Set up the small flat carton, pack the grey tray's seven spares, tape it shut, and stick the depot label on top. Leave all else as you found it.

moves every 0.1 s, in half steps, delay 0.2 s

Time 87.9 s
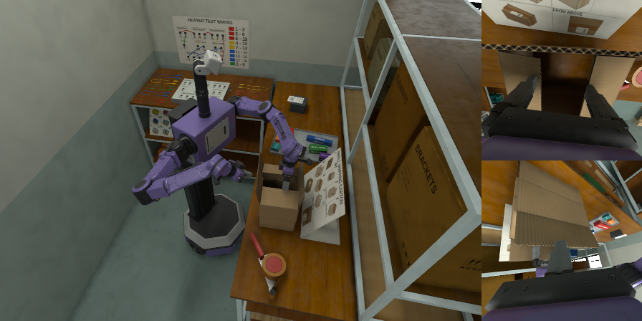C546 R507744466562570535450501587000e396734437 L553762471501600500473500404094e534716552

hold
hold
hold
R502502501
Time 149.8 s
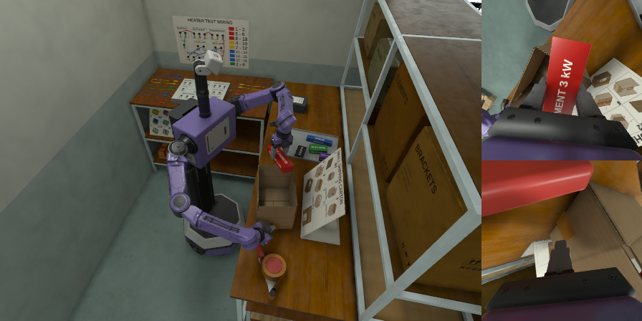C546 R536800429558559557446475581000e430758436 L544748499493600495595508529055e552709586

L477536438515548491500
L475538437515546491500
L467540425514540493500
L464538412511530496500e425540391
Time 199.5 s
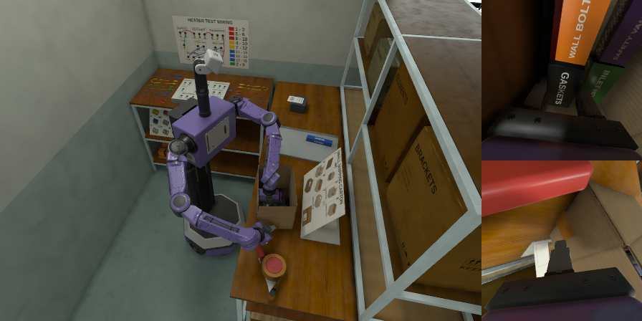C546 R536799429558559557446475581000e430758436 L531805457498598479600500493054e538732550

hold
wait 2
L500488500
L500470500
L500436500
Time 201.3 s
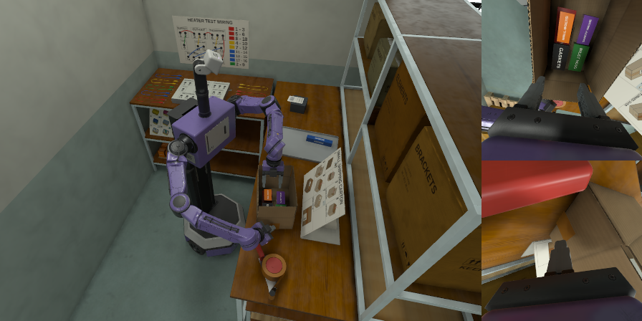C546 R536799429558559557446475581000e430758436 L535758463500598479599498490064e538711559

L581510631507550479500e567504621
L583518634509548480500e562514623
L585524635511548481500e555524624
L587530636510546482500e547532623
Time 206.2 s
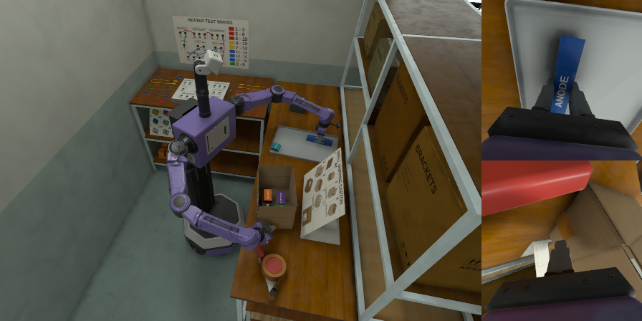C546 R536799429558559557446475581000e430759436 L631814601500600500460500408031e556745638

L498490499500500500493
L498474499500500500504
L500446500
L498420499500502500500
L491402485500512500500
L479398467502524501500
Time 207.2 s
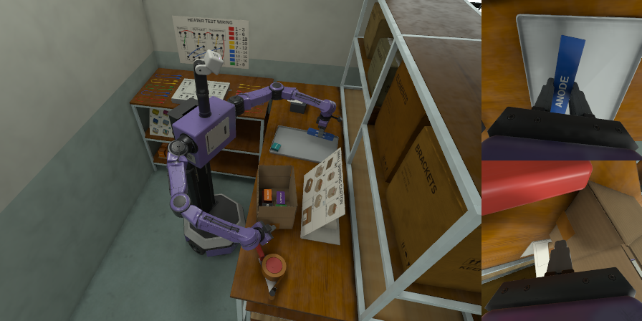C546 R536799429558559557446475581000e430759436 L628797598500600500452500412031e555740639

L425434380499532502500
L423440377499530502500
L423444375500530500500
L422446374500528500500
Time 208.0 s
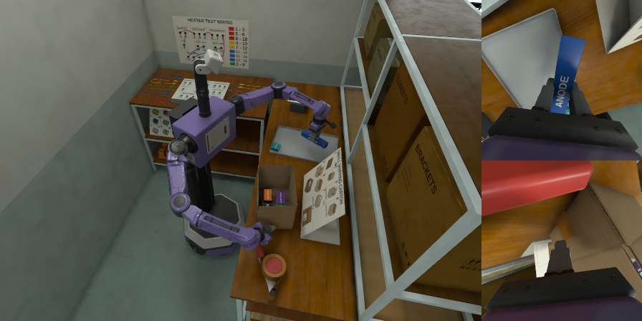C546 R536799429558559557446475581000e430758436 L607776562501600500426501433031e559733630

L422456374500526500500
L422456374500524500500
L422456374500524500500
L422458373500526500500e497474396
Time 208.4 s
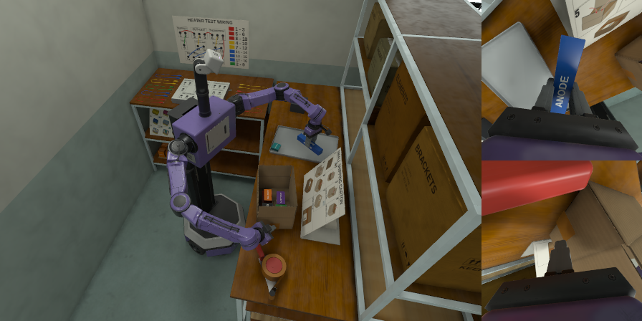C546 R536799429558559557446475581000e430758436 L595769543500600500417500444031e562729618

L422460373500526500500
L422460373498528499500
L422462373498528499500
L422462373498528499500
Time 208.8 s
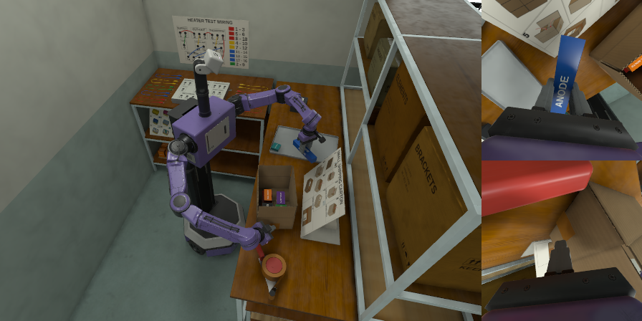C546 R536800429558559557446475581000e430758436 L583763523500600501410500456031e562724602

L420466372498528499500e459484378
L420468372498530499500
L420474372498532499500
L421480370500536500500
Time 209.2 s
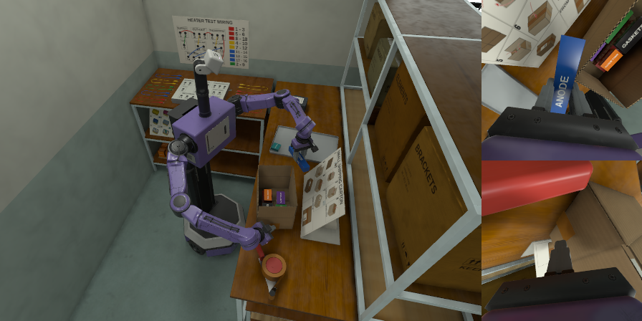C546 R536799429558559557446475581000e430758436 L571757503500600501405500470031e557719584

L423490371498540499500
L425504376498542499500
L437526399498536499500
L453552427498528499500
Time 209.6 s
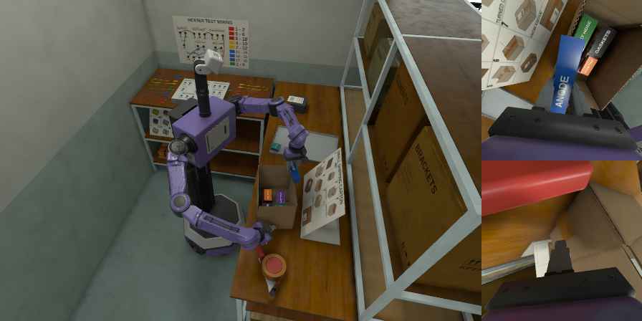C546 R536799429558559557446475581000e430758436 L559754483500600501401500488031e546719563

L474588458498518499500e488552468
L491620481
L500644496
L502654501
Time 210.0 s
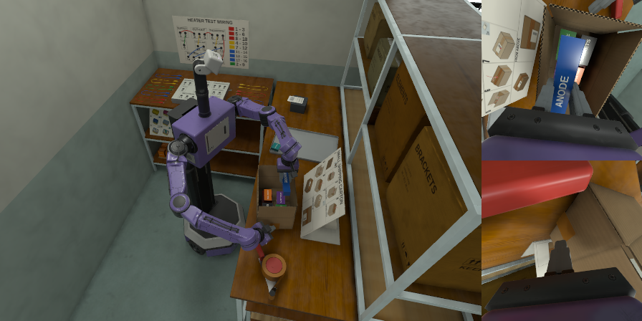C546 R536799429558559557446475581000e430758436 L550760469500600501400500505031e535723550

L502656501
L499652502e520574509
L499628502e512566503
L499600502e506552502
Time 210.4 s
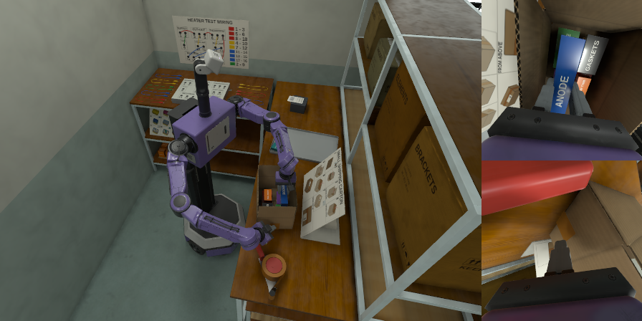C546 R536799429558559557446475581000e430758436 L550783468500600500400500506031e540734551

L500566500e500536500
L499544502
L499526502
hold
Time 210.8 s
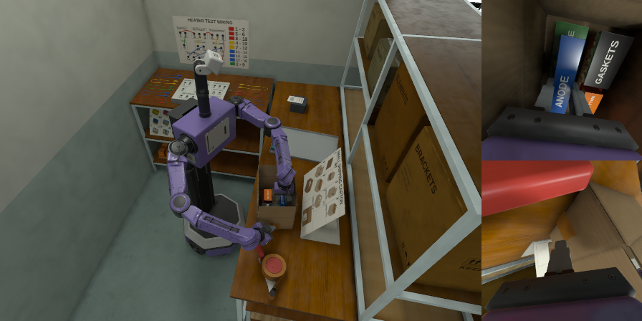C546 R536800429558559557446475581000e430758436 L550801468500600500400500507031e541743552

hold
hold
L500500500500500500510
L500500500500500500509
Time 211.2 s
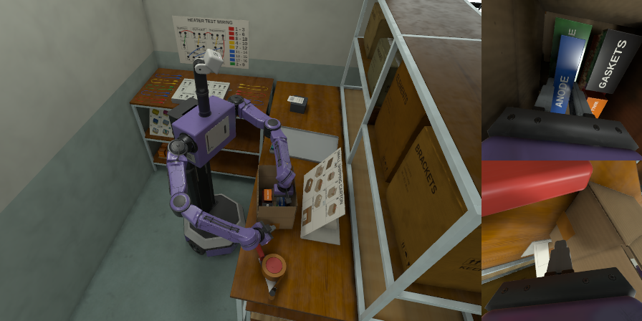C546 R536799429558559557446475581000e430758436 L550804468500600500400500507031e541744552

hold
hold
L500496500
L500480500
L500456500
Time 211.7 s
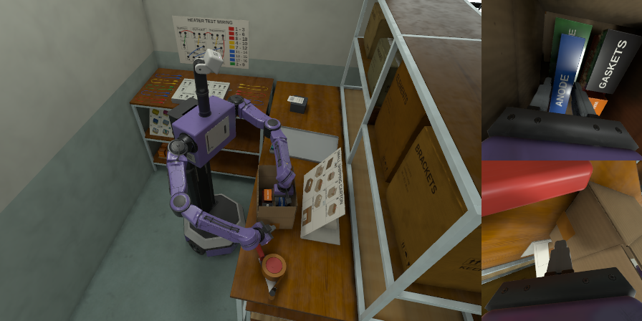C546 R536799429558559557446475581000e430758436 L550804468500600500400500507040e541745552

L500420500
L500388500
L500364500
L499352502e482434490
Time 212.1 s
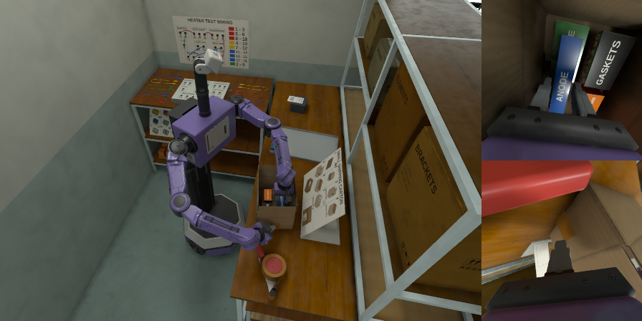C546 R536799429558559557446475581000e430758436 L550799468500600500400500506040e541742552

L499350502
L498352504502498501500
L499368517504488502500
L500388539506478502500
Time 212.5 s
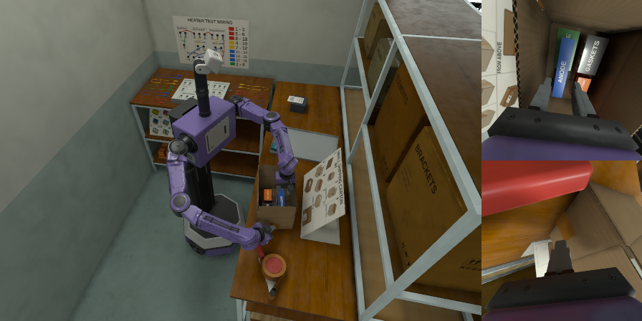C546 R536800429558559557446475581000e430758436 L550777468500600500400500506040e540731551

L503422580507468503500
L508454617509462504500e583460606
L511486644508460506500e599472633
L512508658510462507500e593484647
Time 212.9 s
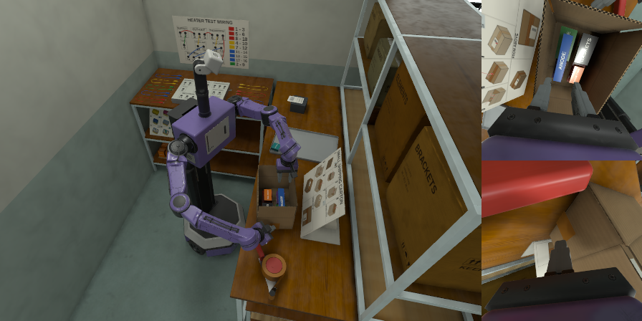C546 R536799429558559557446475581000e430758436 L550759473499600502400499498040e538722553

L509524661510464507500e579492650
L505534659511466505500e563498652
L504542657509466504500e550506650
L507548655509466504500e538512647
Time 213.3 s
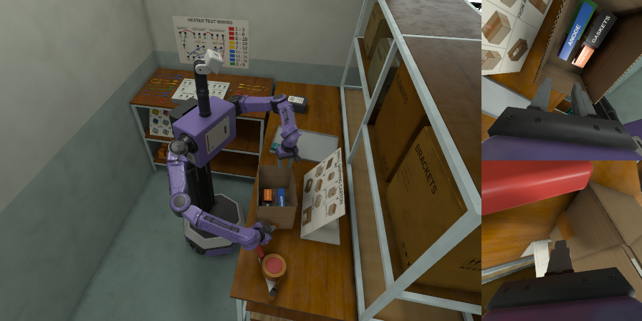C546 R536799429558559557446475581000e430758436 L552757495497600505403498478040e553718574

L507552654508466506500e528520647
L508556652508466506500e517526642
L507562649507466503500
L506566647507466503500
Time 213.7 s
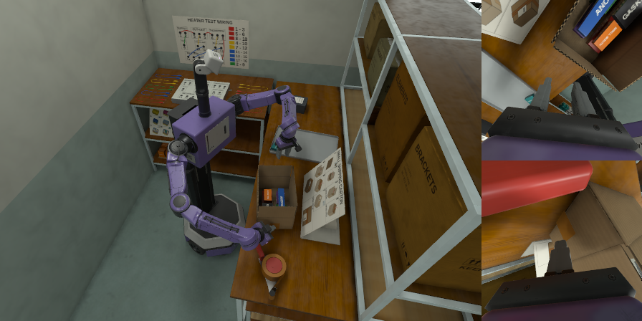C546 R536799429558559557446475581000e430758436 L553764518494600508408497460040e560719597

L505570644507466503500
L503574643507466503500
L504578641507464505500
L505580639507464503500
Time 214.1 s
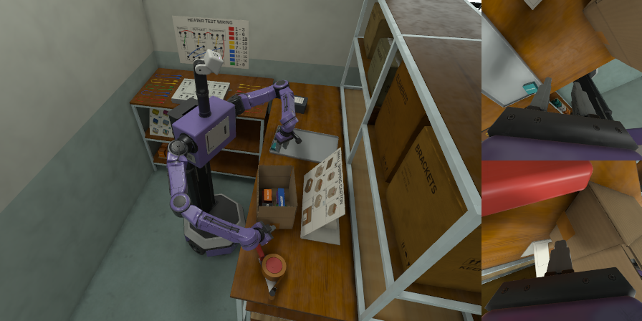C546 R536799429558559557446475581000e430758436 L554773541491599509417498444040e560724620

L506580638507462503500
L504580637507460503500
L504578637507458503500
L503574634507458503500
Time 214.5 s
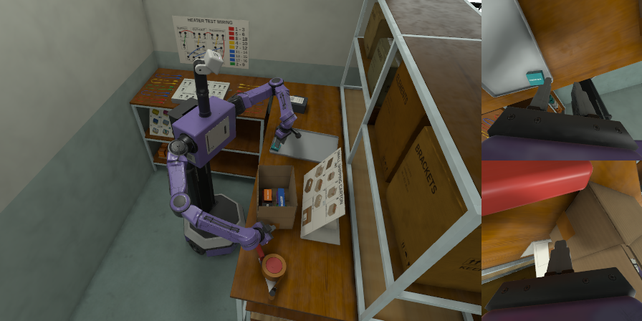C546 R536799429558559557446475581000e430758436 L556785562487599510429498429040e554733640

L503560615507464503500
L501542588506472502500
L499524552
L500512526
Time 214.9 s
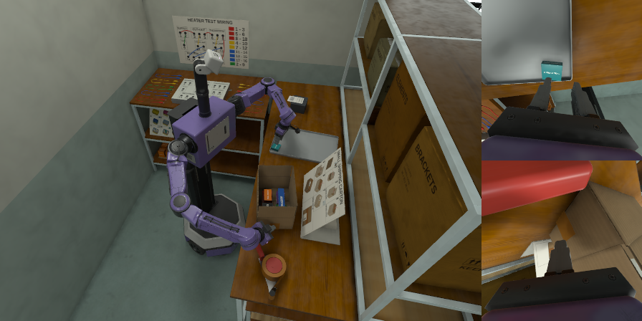C546 R536799429558559557446475581000e430758436 L556796583483598510446499416040e541742658

hold
hold
L499502502
hold
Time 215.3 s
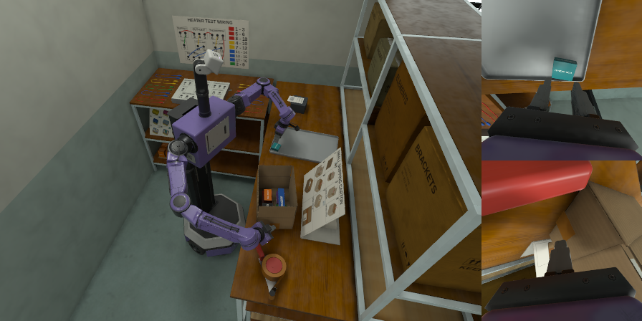C546 R536799429558559557446475581000e430758436 L556799589482598510452500412040e536745662

L499506502500500500524
L497528501
L496552500
L496568500
L497570501
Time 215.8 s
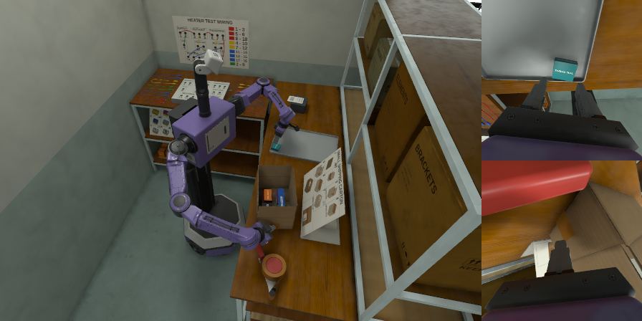C546 R536799429558559557446475581000e430758436 L556800589482598510452500412065e536745662

L500564500
L500556500
L500538500
hold
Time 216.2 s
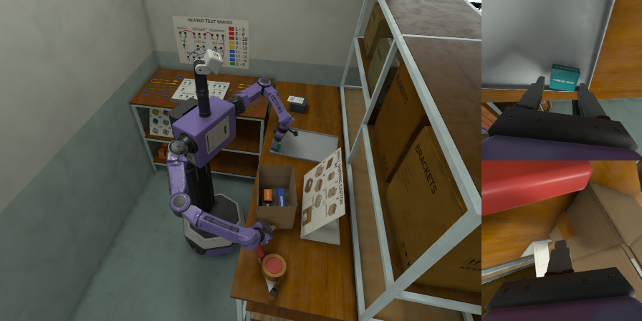C546 R536799429558559557446475581000e430758436 L556810589482598510452500412064e536745662

hold
hold
hold
L500500500500500500484
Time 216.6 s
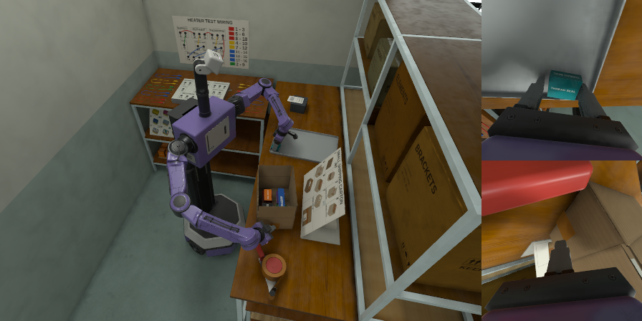C546 R536799429558559557446475581000e430758436 L556815589482598510452500412064e537745661

hold
hold
hold
L500494500500500500494
L500484500
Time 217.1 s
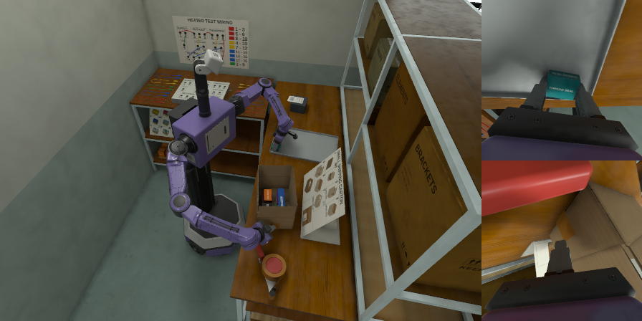C546 R536799429558559557446475581000e430758436 L556815589482598510452500412053e537745661

L500460500
L500434500
L499414497500494500500
L497408492499482502500
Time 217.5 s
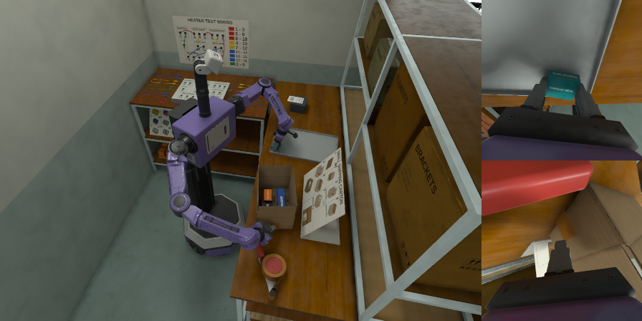C546 R536799429558559557446475581000e430758436 L556812589482598510452500412053e537745661

L494408478499468502500
L493408462497458501500
L491410441497452501500
L488412423497448503500
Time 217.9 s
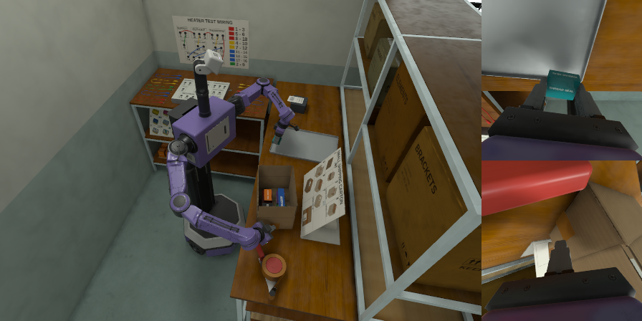C546 R536799429558559557446475581000e430758436 L555798588481598507461500408053e536745662

L484416406497446503500
L481418389497446503500
L479424378497446503500e565450421
L477428368497446503500e565446406
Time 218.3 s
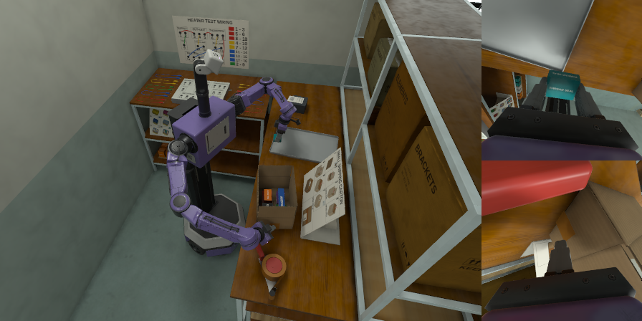C546 R536799429558559557446475581000e430758436 L554785576479598501488498401053e541741657

L474434360497448503500e562448398
L471438356497450503500
L470440354497450503500
L470444352497450501500
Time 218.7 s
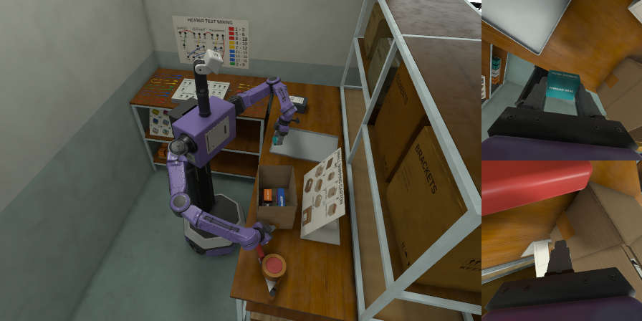C546 R536799429558559557446475581000e430758436 L551773556479598494517498401053e552732644

L471448350497452501500
L469452349499452502500
L469454349499452502500e505444369
L469458349499452502500e495450367
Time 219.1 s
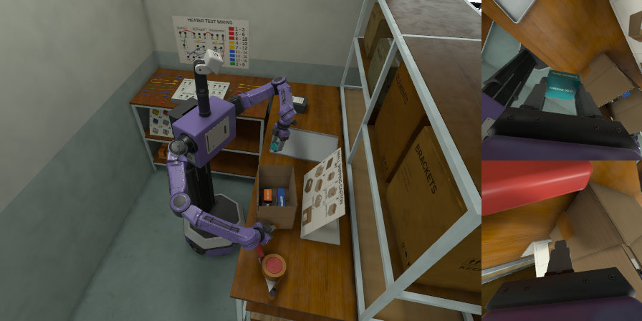C546 R536799429558559557446475581000e430758436 L546765533480597489541498409053e558722626

L470460348497452501500e484454367
L470464348498452499500e473454366
L468466347498450499500e460456365
L468470347500448500500e450462365
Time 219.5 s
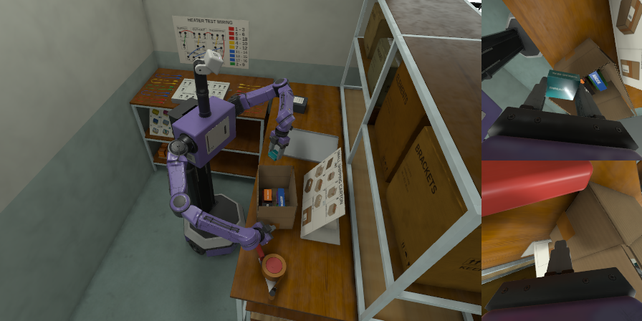C546 R536799429558559557446475581000e430758436 L541758510483597485563499423053e558714605

L469476349500446500500e441470365
L472482355500446500500e432480370
L474490364500446500500e427488377
L475498376501446498500e425498387
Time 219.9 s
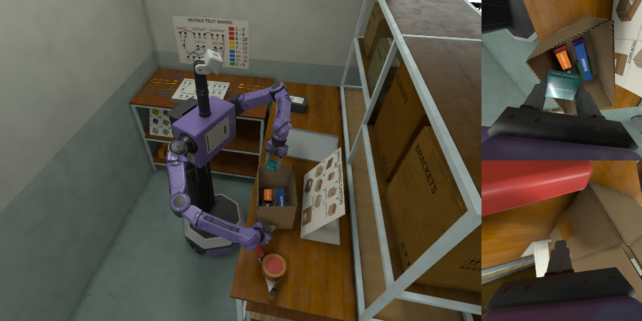C546 R536799429558559557446475581000e430758436 L537753487487597482582500443053e551707583

L480508391501446498500
L484520406501446498500
L489534425501450498500
L494548447499456497500
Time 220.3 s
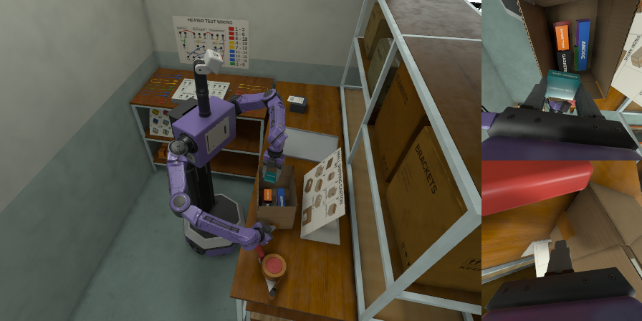C546 R536799429558559557446475581000e430758436 L532753468492598480595501468053e540706564

L499570467499466497500
L503596484
L504620495e517538490
L503634499e523546492
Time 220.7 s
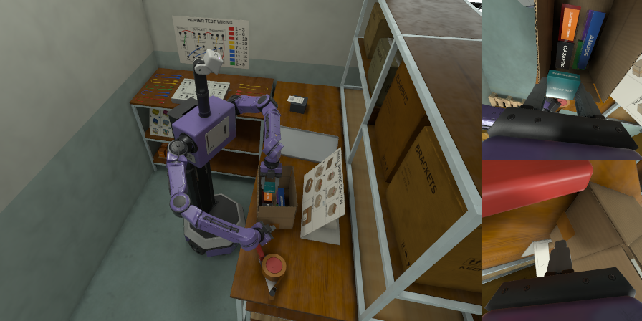C546 R536799429558559557446475581000e430758436 L531761459498598480600500491053e532708555

L502640501e524552491
L501640503500500500500e518554488
L499628502e514552489
L499606502e509546489
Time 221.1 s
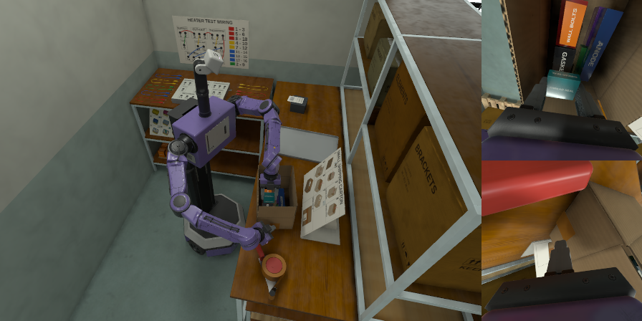C546 R536799429558559557446475581000e430758436 L532781459499598480600500493053e535715553

L499578502
L499554502
L499534502
hold
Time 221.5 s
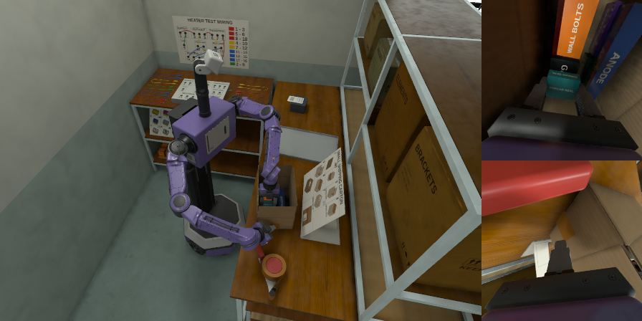C546 R536799429558559557446475581000e430758436 L531798459499598480600500493053e537722551

hold
hold
L500500500
hold
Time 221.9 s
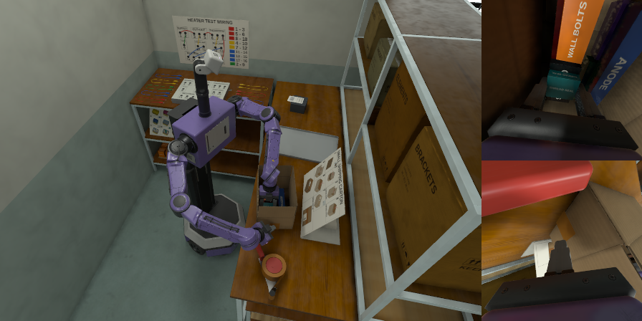C546 R536799429558559557446475581000e430758436 L531801459499598479600500493053e537724551

hold
L500500500500500500510
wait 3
L500486500
L500460500
L500428500
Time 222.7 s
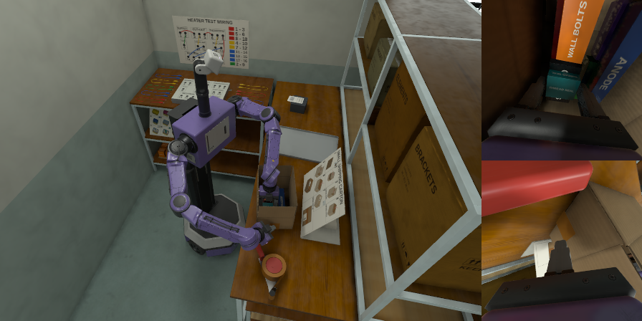C546 R536799429558559557446475581000e430758436 L531801459499598480600500493063e537724551

L499398502
L499378502e492452514
L499368502e488452512
L500368500e484456511
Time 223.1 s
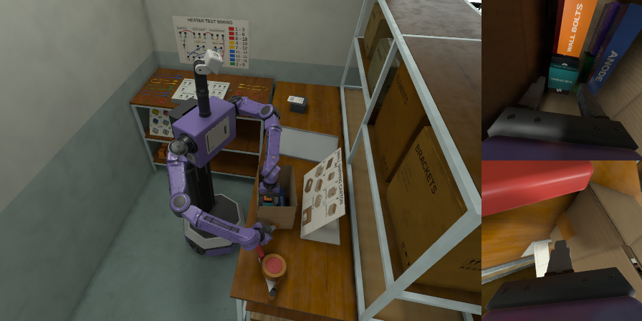C546 R536799429558559557446475581000e430758436 L531793459499598479600500493063e536720552

L500370500e480458506
L500382500e479464504
L500404500
L497432501
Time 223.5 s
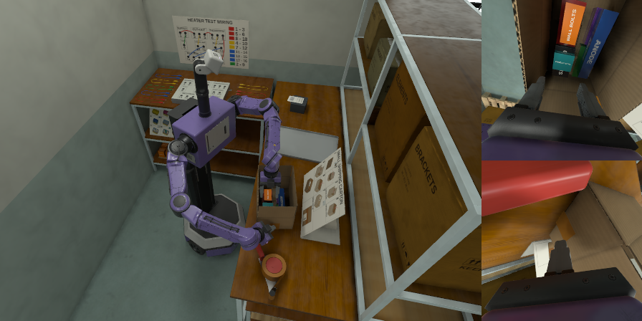C546 R536799429558559557446475581000e430758436 L531772459499598479600500493063e534712554

hold
hold
hold
L502498501
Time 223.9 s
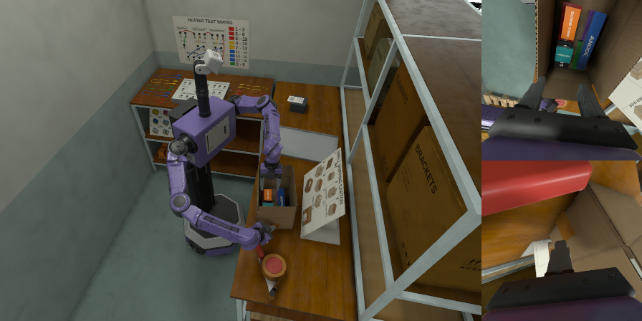C546 R536799429558559557446475581000e430758436 L531760459499598479600500493063e532709554

hold
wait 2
R498492506500496500500 L504500500499504497531
R494480508497492501500 L506498501496512494500
R488460508493486501500 L512496503493522491500
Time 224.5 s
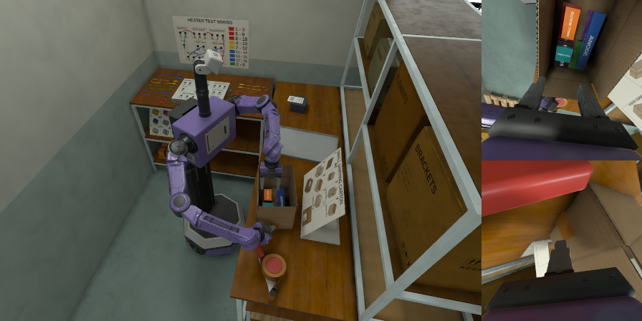C546 R536799429558559557446475581000e430758436 L531759459499598479600500493063e531708554

R483442504490482502500 L517494505491532485500
R477428497488480502500 L521492507488540482500
R475422493487478501500 L524492506486544481500
R474418491487478501500 L524492504487546479500
